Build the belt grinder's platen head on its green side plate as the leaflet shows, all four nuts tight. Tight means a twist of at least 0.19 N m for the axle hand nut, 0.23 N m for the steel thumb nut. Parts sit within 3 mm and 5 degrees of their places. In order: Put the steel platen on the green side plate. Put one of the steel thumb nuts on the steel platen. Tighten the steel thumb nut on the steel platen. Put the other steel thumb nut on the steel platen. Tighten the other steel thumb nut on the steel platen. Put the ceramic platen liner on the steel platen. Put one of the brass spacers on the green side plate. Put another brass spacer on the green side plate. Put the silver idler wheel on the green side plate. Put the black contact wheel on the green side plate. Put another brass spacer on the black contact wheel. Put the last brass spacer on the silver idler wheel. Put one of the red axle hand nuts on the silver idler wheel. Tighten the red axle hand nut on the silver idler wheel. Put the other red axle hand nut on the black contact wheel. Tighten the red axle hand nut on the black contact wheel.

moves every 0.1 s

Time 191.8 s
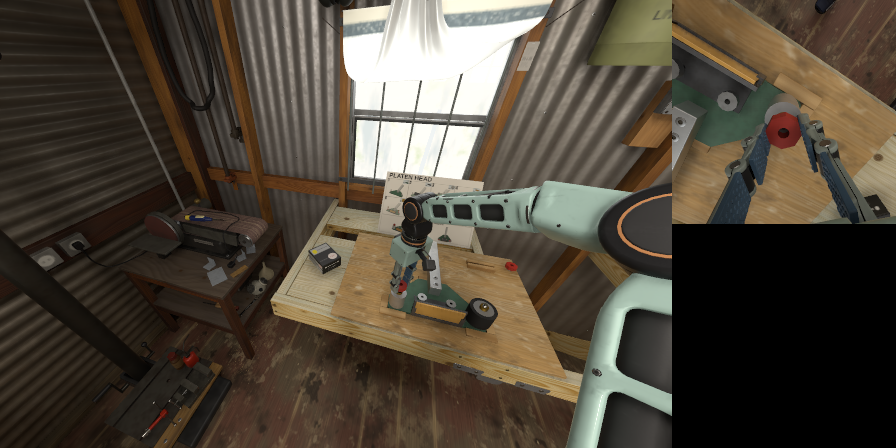C535 R553637367500600501408500461036e581529291

R499499499499554503500e487492499
R499499499499554503500
R498499499499553503500
R498498499500553503500
R498498499500553503500e489493498
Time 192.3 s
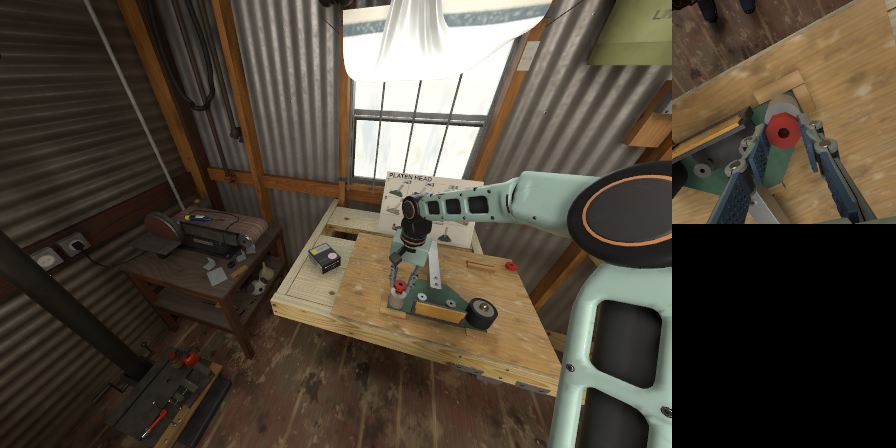C535 R553637367500600499419501558036e571524291

R497498499500553503500
R497498499501553503500
R497498500501553503500
R497498500501553502500
R496498500501553502500e487495498
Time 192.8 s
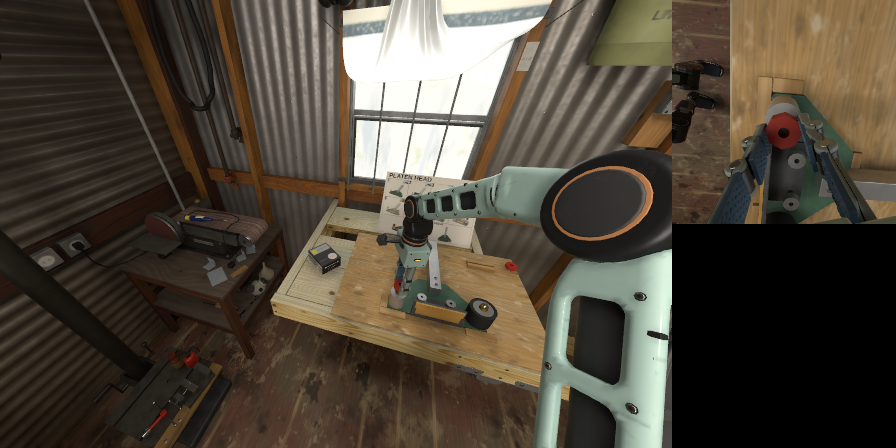C535 R554638367500600499506501600036e563521292

R496498501500554502500
R496498501500554502500
R496498502500553503500
R496498502500553503500
R496498502500549503500
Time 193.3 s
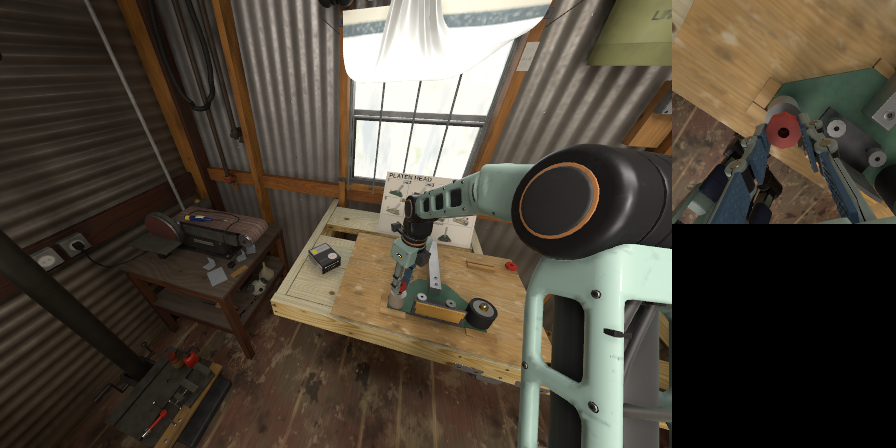C535 R554638366500600499589500546036e555519292

R496497502500530502500
hold
hold
R497497503501500502500
hold
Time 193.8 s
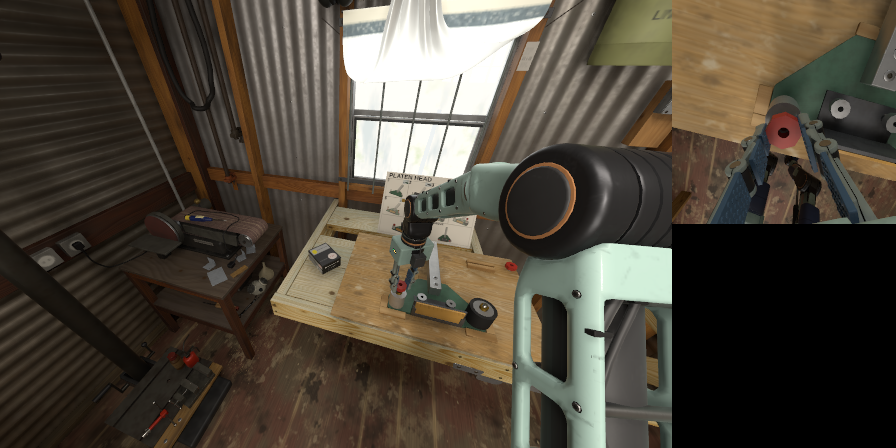C535 R554638366500600500598500520035e552519292

hold
R497497503501496502510
R497497503501490502509
R498498501500472501500
R500501499500454500500
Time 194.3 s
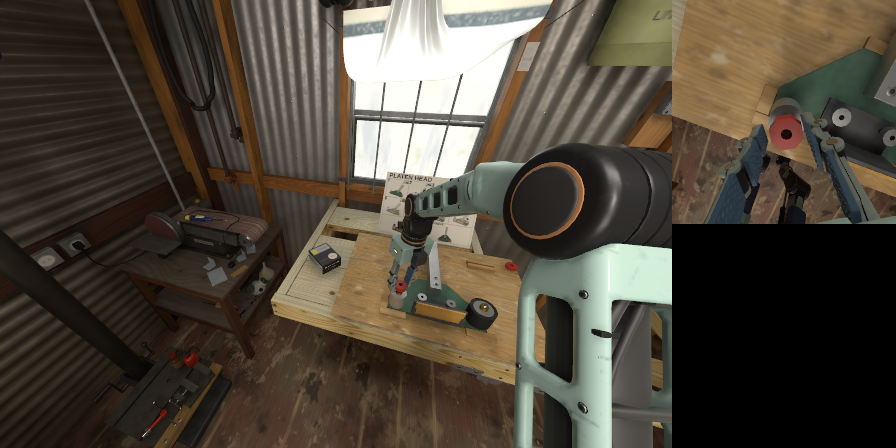C535 R553637367499600500592501540045e554519292

R500501499501447499500
R500501499501445499500
R500500500501446499500
R500500501501445499500e518504500
R500500500501445499500
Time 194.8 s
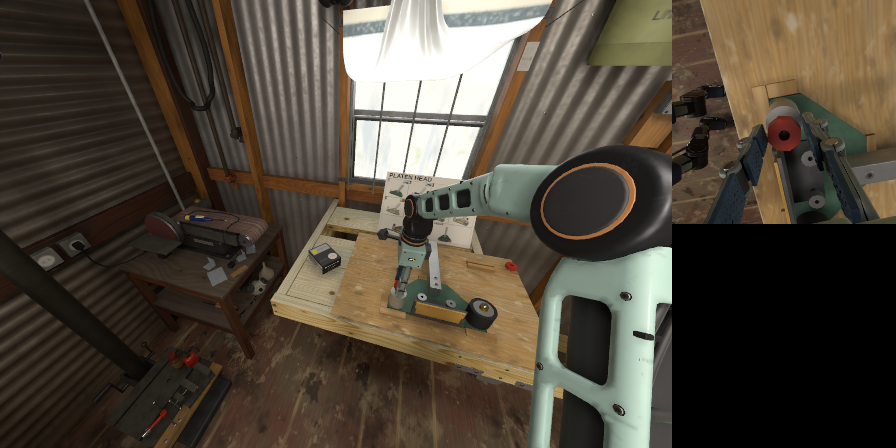C535 R553637367499600500513500599045e562520291

R501500500501446499500
R500501500500446499500
R500500500500446499500e517507501
R500500500501445499500
R501500499501445499500
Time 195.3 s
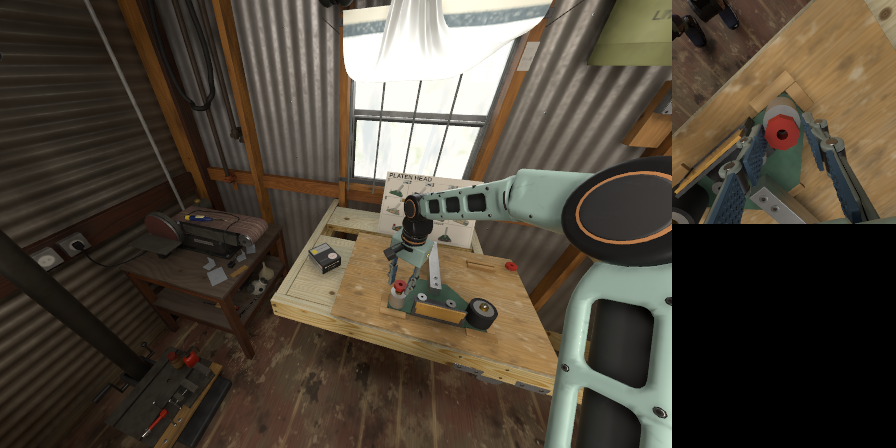C535 R553637367498600500422499562045e571523291

R500501499501445499500e518508500
R500501500501447499500
R501500500501446499500
R500500499500446499500e518511502
R500501500500446499500
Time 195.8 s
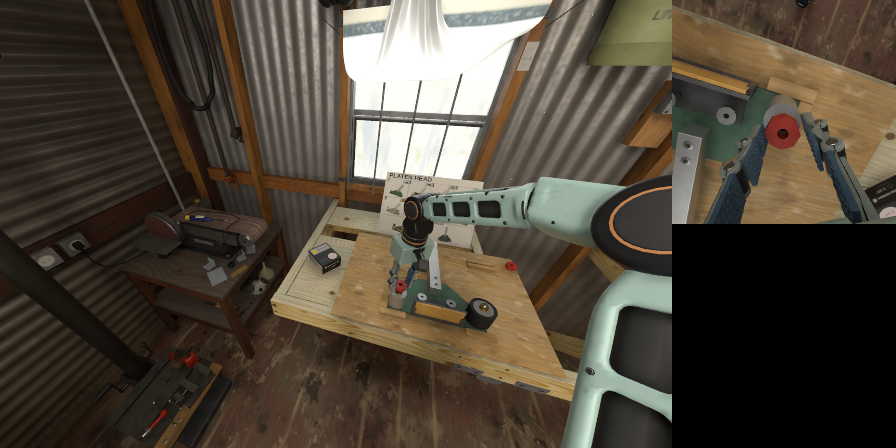C535 R553637367498600500407498464045e580528292

R501501500501446499500
R500500500501445499500e517513501
R500500499501445499500
R500501500501446499500
R500501500500447499500e515515503
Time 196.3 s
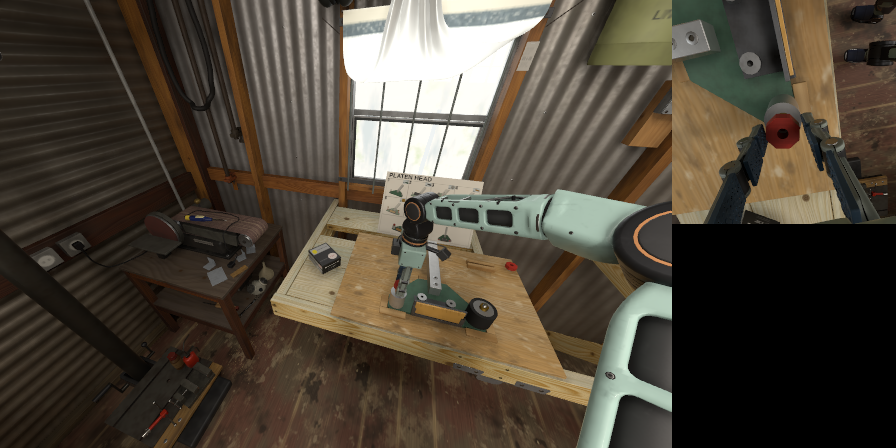C535 R553637367498600500484500401045e589535292

R500500500500446499500
R500500500501445499500
R500500499501447499500e514516501
R500500500501447499500
R501501501500447499500
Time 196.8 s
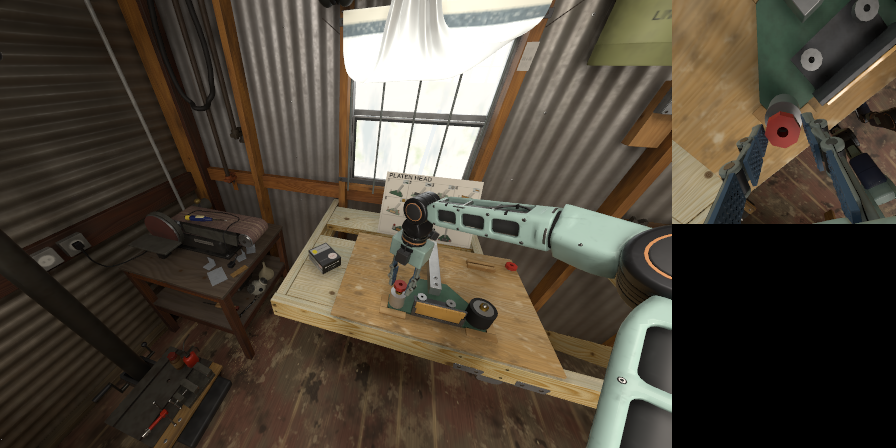C535 R553637367499600500576501435045e597543293

R500501500500445499500
R499501499501445500500e511517502
R500500499501450500481
R501500500500468500500
R499500501500490500500
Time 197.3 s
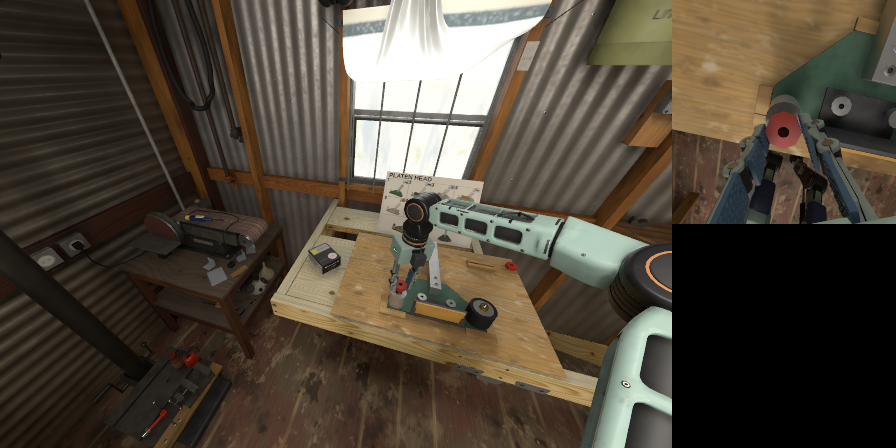C535 R553637367498600500598502519037e601551294

R499500500500508500500
R499500500500521500500
R499500500500536500500e495492499
R499500500499547501500
R500500500499552501500
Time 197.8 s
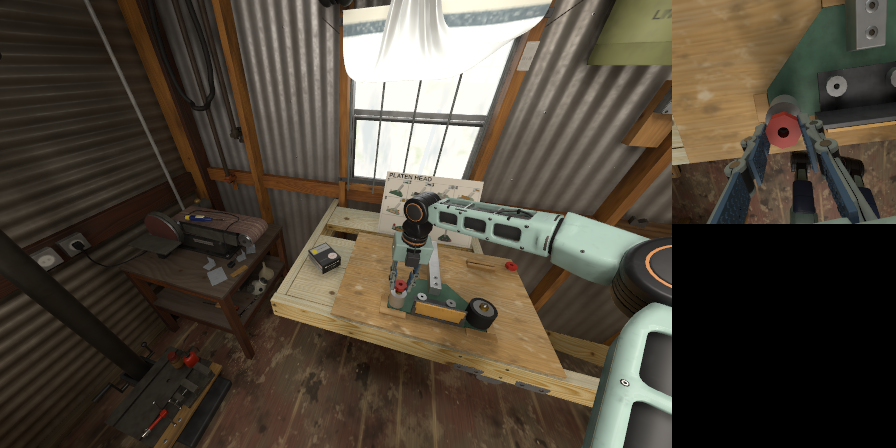C535 R553637367498600500596501471036e599547294

R500500500499554501500e490484498
R500500500500552500500
R500500500500553500500e489486498
R500500500499553501500
R501500500499553501500
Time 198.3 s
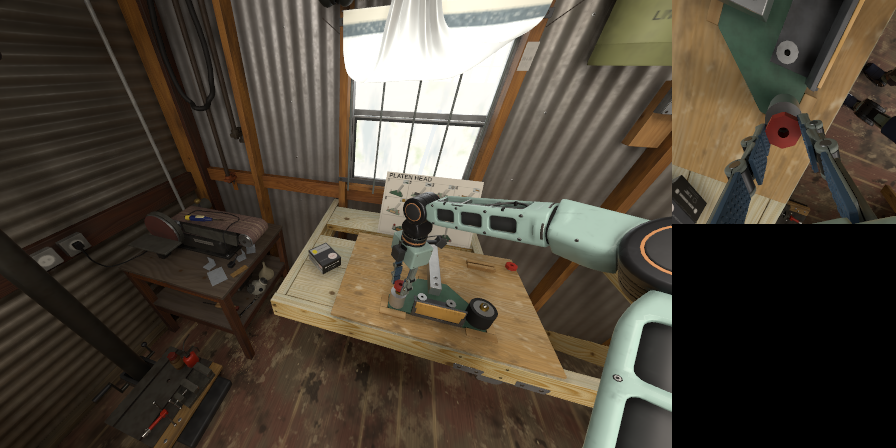C535 R553637367498600500525500403036e593539293

R501500500499553500500
R501499500499554500500
R501499499499554501500e486488499
R500499499499554501500
R500499499499553501500
